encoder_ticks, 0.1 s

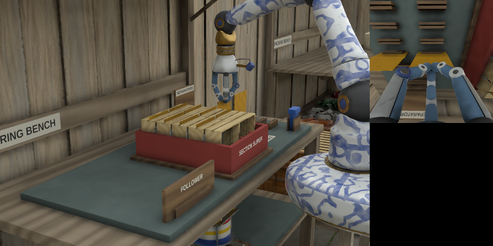R joints 41 29 32 89 -17 66 -65, 527 -155 995, 1 -1 -100, 51 86 -1, 1, tips 0 -9 146, 7 3 147, -8 5 147. Torso joints 506. Base. Camera -204 1318 1373, 50 -82 -27, -86 -51 -1
2514,2382,2410,3062,1853,2798,1312,1,0,-9,146,7,3,147,-8,5,147,506,0,0,2048

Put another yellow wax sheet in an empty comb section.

2513,2382,2410,3061,1853,2798,1312,0,0,-1,142,-4,-3,139,4,-2,139,506,0,0,2048
